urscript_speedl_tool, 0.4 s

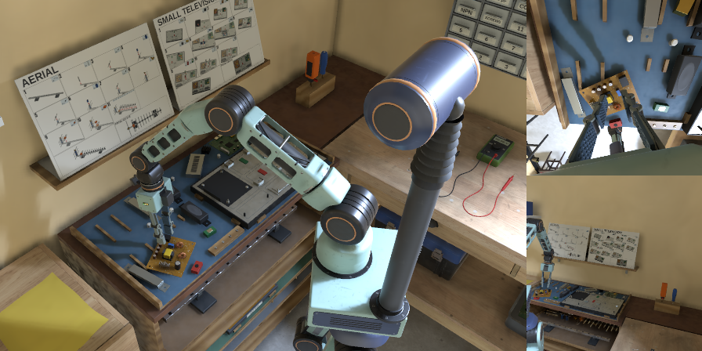R -281 1213 1060, 8 99 -10, 39 6 92, 32. Base. Camera 1299, 1 68 74, 100 -1 0

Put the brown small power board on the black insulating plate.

speedl(in_tool([-0.036, -0.052, 0.006, -0.13, 0.16, -0.29]), a=5)
rq_move(196)
set_base([0.000, 0.000, 0.000])
